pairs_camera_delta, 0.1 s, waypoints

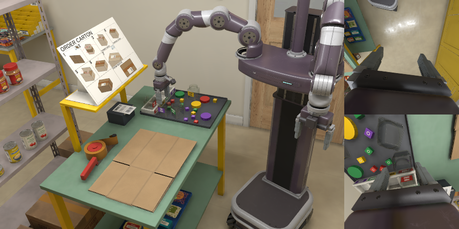R -49 -91 1884, 9 83 55, -51 52 -69, 72. L 499 90 1192, 8 83 56, 72 34 -61, 94. Base. Camera 1080, -8 -83 -56

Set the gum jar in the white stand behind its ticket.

R: position x=+0 y=+28 z=+17 rotation rx=+0.0 ry=+0.0 rz=+0.2 | L: position x=+0 y=+0 z=+0 | base forward=+0 left=+0 turn_left=+0.0
